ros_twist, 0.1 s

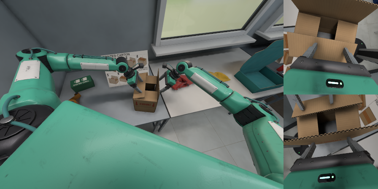R 587 57 1018, -14 51 -85, 96 28 1, 110. L 521 186 1030, 14 -48 -86, -96 -28 0, 91. Base. Camera 122 26 1564, 52 20 -83, 36 -93 0

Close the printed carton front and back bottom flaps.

right_twist: {linear: {x: 0.056, y: 0.006, z: 0.103}, angular: {x: 0.00, y: 0.00, z: 0.00}}
right_gripper: {position: 0.109}
left_twist: {linear: {x: -0.003, y: -0.001, z: -0.049}, angular: {x: 0.00, y: 0.00, z: 0.00}}
left_gripper: {position: 0.090}
cmd_vel: {linear: {x: 0.000, y: 0.000}, angular: {z: 0.00}}
